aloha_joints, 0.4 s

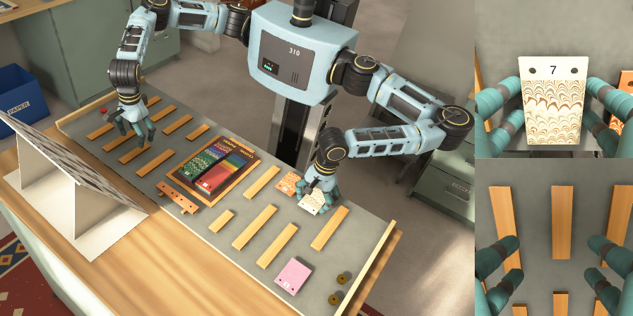R joints 107 38 -110 79 105 -83 128, 554 -217 92, 0 0 -100, 0 -100 0, 62, tips 18 -39 131, 19 39 131, -19 39 131, -19 -39 131. L joints 81 85 -89 132 -96 85 -42, 349 303 24, 0 0 -100, 1 -100 0, 56, tips 19 35 131, 19 -37 131, -19 -36 131, -19 36 131. Torso joints 656. Base. Camera 1044 506 862, -57 -40 -71, -63 78 6
[1.421, 1.484, -1.558, 2.305, -1.669, 1.478, -0.739, 0.50, 0.019, 0.035, 0.131, 0.019, -0.037, 0.131, -0.019, -0.036, 0.131, -0.019, 0.036, 0.131, 1.866, 0.657, -1.926, 1.378, 1.835, -1.449, 2.232, 0.55, 0.018, -0.039, 0.131, 0.019, 0.039, 0.131, -0.019, 0.039, 0.131, -0.019, -0.039, 0.131, 0.656, 0.000, 0.000, 0.000]

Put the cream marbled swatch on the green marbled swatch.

[1.461, 1.483, -1.512, 2.311, -1.609, 1.538, -0.736, 0.34, 0.019, 0.026, 0.130, 0.019, -0.022, 0.129, -0.019, -0.021, 0.129, -0.019, 0.022, 0.129, 1.866, 0.658, -1.926, 1.378, 1.835, -1.449, 2.232, 0.55, 0.018, -0.039, 0.131, 0.019, 0.038, 0.131, -0.019, 0.038, 0.131, -0.019, -0.039, 0.131, 0.656, 0.000, 0.000, 0.000]
